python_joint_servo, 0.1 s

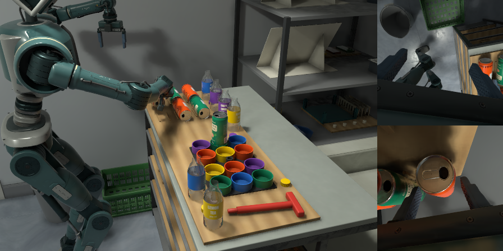R joints 65 9 -88 67 -74 36 -49, 506 147 61, 5 79 -62, -100 7 1, 70. L joints 102 86 -87 111 -84 104 -94, 359 429 260, -1 0 -100, 87 -50 -1, 110. Torso joints 393. Base. Camera 106 -1447 763, 29 84 -46, 94 -34 -2
right.servo_j([1.133, 0.158, -1.541, 1.161, -1.299, 0.620, -0.852])
right.gripper.move(0.070)
left.servo_j([1.774, 1.505, -1.522, 1.938, -1.462, 1.808, -1.649])
left.gripper.move(0.110)
torso.move(0.393)
base.move(0.000, 0.000, 0.000)

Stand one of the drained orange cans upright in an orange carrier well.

right.servo_j([1.084, 0.136, -1.527, 1.100, -1.287, 0.616, -0.926])
right.gripper.move(0.067)
